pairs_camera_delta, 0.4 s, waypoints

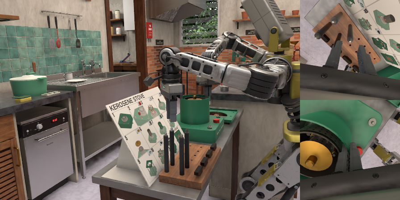R 298 -7 1335, 4 98 20, 97 -9 22, 3. L 75 59 900, 4 98 19, -21 -18 96, 32. Base. Camera 1207, -4 -98 -20

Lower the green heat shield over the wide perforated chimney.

R: position x=+1 y=+2 z=+0 rotation rx=+0.4 ry=+0.7 rz=+0.4 grip=+15 | L: position x=+0 y=+2 z=+0 rotation rx=-0.1 ry=-3.4 rz=-0.7 | base forward=+0 left=+0 turn_left=+0.0
